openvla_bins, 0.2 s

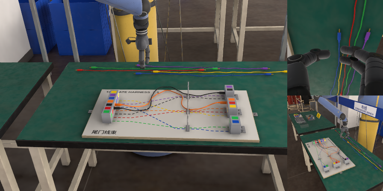R 1 -164 1825, 6 85 53, 12 -53 84, 24, tips 0 -24 159, 15 22 160, -15 23 160. Base. Camera 882, -6 -85 -52

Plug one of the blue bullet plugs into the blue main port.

119 131 140 128 128 128 40 128 128 128 128 128 128 128 128 128 128 128 128
